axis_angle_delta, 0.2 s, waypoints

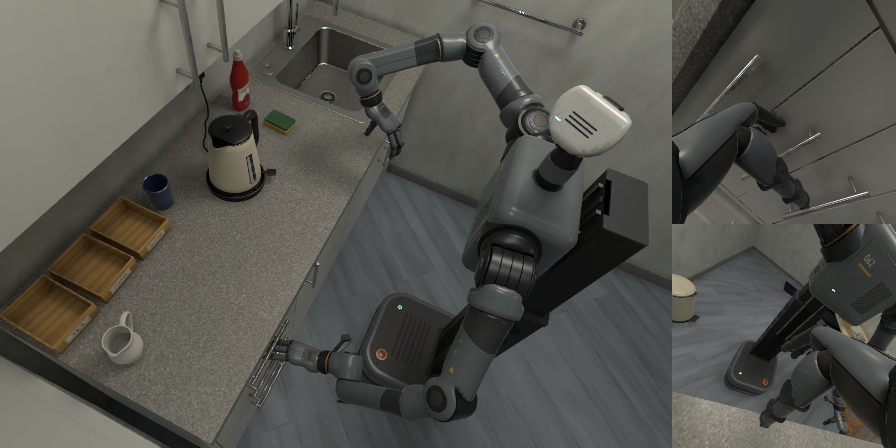R 450 -187 1074, 0 0 -100, -98 21 0, 94, tips 17 -8 123, 29 102 125, 6 102 125, -18 102 121. L 455 406 671, 51 10 -85, -84 -16 -52, 96, tips 16 13 122, 29 -104 124, 6 -107 125, -18 -107 121. Camera 301 746 1950, 14 -55 -82, -90 -41 12

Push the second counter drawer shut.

right position: 0.0 0.0 0.0; rotation: 0.67 -0.04 -0.74 0.1; gripper: 9.4; thumb: 0.0 -0.1 0.0; index: 0.0 0.0 0.0; middle: 0.0 0.1 0.0; ring: 0.0 0.0 0.0
left position: -1.6 0.0 0.1; rotation: -0.02 0.92 0.38 0.1; thumb: 0.0 0.0 0.0; index: 0.1 -0.6 -0.2; middle: 0.0 0.0 0.0; ring: 0.0 0.0 0.0
